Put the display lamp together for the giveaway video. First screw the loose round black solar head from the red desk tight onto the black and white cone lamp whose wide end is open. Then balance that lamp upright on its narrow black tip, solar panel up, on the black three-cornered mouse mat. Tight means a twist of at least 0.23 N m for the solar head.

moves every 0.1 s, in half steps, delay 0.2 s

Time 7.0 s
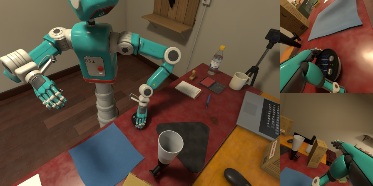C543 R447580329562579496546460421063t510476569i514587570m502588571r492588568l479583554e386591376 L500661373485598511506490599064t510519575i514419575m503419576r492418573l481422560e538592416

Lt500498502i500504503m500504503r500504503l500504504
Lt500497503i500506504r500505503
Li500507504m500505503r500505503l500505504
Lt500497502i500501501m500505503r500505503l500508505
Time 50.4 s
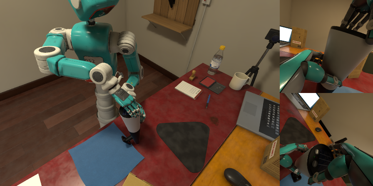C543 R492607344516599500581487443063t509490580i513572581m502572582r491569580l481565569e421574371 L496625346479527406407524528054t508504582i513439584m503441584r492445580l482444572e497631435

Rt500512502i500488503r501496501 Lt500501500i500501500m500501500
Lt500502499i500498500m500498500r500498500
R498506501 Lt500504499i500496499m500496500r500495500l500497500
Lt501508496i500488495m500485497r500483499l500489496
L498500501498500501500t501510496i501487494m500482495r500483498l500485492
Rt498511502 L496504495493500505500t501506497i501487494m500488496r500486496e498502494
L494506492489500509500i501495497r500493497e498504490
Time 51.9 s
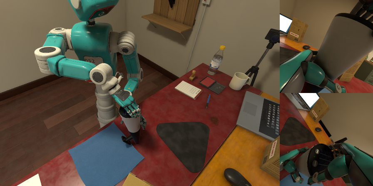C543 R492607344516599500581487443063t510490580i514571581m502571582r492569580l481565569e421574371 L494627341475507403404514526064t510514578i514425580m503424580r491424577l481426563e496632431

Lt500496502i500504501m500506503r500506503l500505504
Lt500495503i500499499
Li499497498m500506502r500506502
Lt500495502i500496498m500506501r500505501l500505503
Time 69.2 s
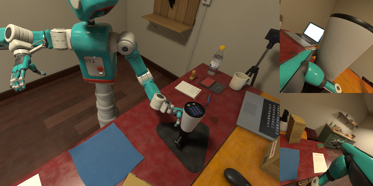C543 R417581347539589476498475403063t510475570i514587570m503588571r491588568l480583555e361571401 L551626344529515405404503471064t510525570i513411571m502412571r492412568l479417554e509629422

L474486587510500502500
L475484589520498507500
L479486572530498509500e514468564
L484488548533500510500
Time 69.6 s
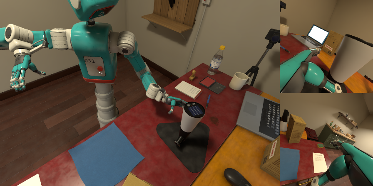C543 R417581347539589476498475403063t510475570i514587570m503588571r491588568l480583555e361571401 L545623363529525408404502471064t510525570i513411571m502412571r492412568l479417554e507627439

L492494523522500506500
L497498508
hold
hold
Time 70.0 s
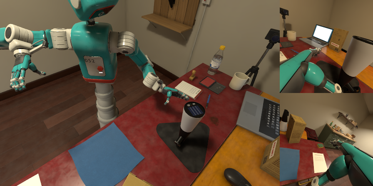C543 R417581347539589476498475403063t510475570i514587570m503588571r491588568l480583555e361571401 L544623367528538412404503471064t510525570i513411571m502412571r492412568l479417554e510622444

hold
hold
L503500503
hold
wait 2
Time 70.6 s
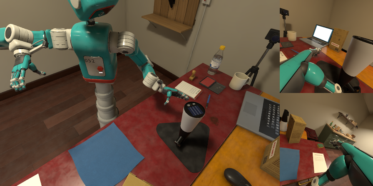C543 R417581347539589476498475403063t510475570i514587570m503588571r491588568l480583555e361571401 L544623367528538412404503471064t510525570i513411571m502412571r492412568l479417554e510622444

hold
hold
hold
hold
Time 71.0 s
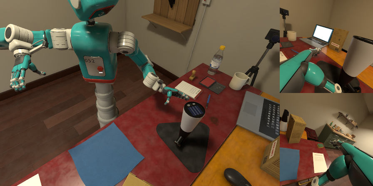C543 R417581347539589476498475403063t510475570i514587570m503588571r491588568l480583555e361571401 L544623367528538412404503471064t510525570i513411571m502412571r492412568l479417554e510622444

hold
hold
hold
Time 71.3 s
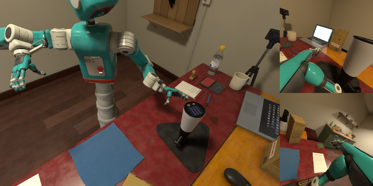C543 R417581347539589476498475403063t510475570i514587570m503588571r491588568l480583555e361571401 L544623367528537412404503471064t510525570i513411571m502412571r492412568l479417554e510622444

hold
hold
hold
hold
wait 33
done
